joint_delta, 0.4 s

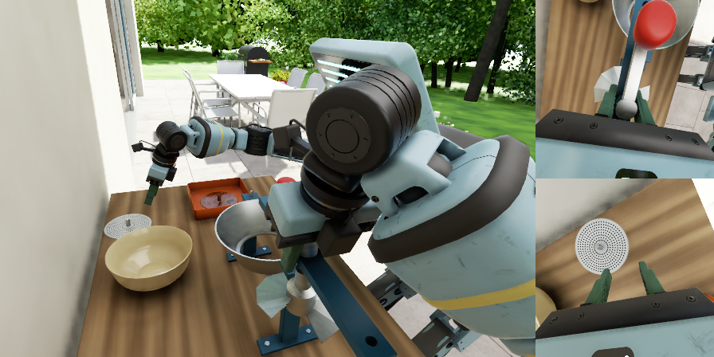R joints 128 48 -79 71 74 -84 -143, 701 -402 74, 37 -8 -93, -24 -97 -2, 49. L joints 148 43 -68 85 -61 111 -33, 506 224 290, 0 -34 -94, -100 0 0, 28. Torso joints 253. Base. Camera 660 491 544, -32 -84 -43, -94 34 4

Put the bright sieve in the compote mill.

R481416500396476552454496 L502499501499501501501472
